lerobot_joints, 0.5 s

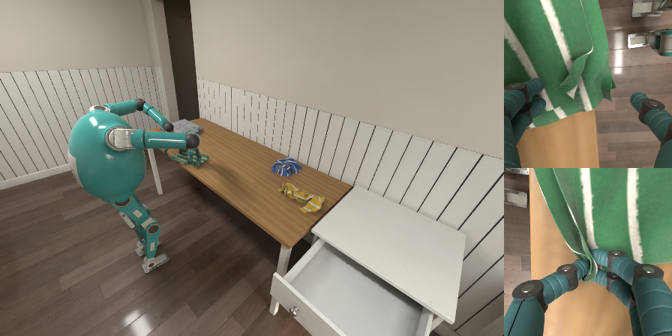R joints 79 46 -83 96 76 -72 56, 471 -123 829, 9 1 -100, 97 21 9, 0, tips 0 -7 144, 12 10 146, -12 8 145. L joints 89 47 -96 105 -97 65 -110, 411 108 831, 2 -1 -100, -99 14 -2, 93, tips 0 56 146, 12 -55 147, -12 -55 147. Torso joints 486. Base. Camera -248 -1391 1666, 62 58 -52, 70 -71 5
{"right_j1.pos": 79.3, "right_j2.pos": 45.8, "right_j3.pos": -83.0, "right_j4.pos": 95.7, "right_j5.pos": 76.4, "right_j6.pos": -72.0, "right_j7.pos": 56.4, "right_grip.pos": 0, "right_thumb_x.pos": 0.0, "right_thumb_y.pos": -7.1, "right_thumb_z.pos": 143.7, "right_index_x.pos": 11.5, "right_index_y.pos": 9.7, "right_index_z.pos": 146.2, "right_middle_x.pos": -11.5, "right_middle_y.pos": 8.3, "right_middle_z.pos": 145.2, "left_j1.pos": 88.6, "left_j2.pos": 46.6, "left_j3.pos": -96.1, "left_j4.pos": 105.3, "left_j5.pos": -97.1, "left_j6.pos": 64.9, "left_j7.pos": -109.6, "left_grip.pos": 74, "left_thumb_x.pos": 0.0, "left_thumb_y.pos": 55.6, "left_thumb_z.pos": 145.5, "left_index_x.pos": 11.5, "left_index_y.pos": -54.7, "left_index_z.pos": 147.0, "left_middle_x.pos": -11.5, "left_middle_y.pos": -54.8, "left_middle_z.pos": 147.0, "t1.pos": 486.4, "forward.pos": 0.0, "left.pos": 0.0, "turn_left.pos": 0.0}

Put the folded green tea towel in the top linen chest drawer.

{"right_j1.pos": 79.3, "right_j2.pos": 45.8, "right_j3.pos": -83.0, "right_j4.pos": 95.7, "right_j5.pos": 76.4, "right_j6.pos": -72.0, "right_j7.pos": 56.4, "right_grip.pos": 0, "right_thumb_x.pos": 0.0, "right_thumb_y.pos": 3.8, "right_thumb_z.pos": 138.5, "right_index_x.pos": 11.5, "right_index_y.pos": -1.0, "right_index_z.pos": 142.0, "right_middle_x.pos": -11.5, "right_middle_y.pos": 0.4, "right_middle_z.pos": 141.8, "left_j1.pos": 88.3, "left_j2.pos": 46.8, "left_j3.pos": -96.7, "left_j4.pos": 108.7, "left_j5.pos": -101.4, "left_j6.pos": 64.1, "left_j7.pos": -104.2, "left_grip.pos": 63, "left_thumb_x.pos": 0.0, "left_thumb_y.pos": 49.5, "left_thumb_z.pos": 145.5, "left_index_x.pos": 11.5, "left_index_y.pos": -49.6, "left_index_z.pos": 147.0, "left_middle_x.pos": -11.5, "left_middle_y.pos": -49.7, "left_middle_z.pos": 146.9, "t1.pos": 486.4, "forward.pos": 0.1, "left.pos": 0.0, "turn_left.pos": 0.0}
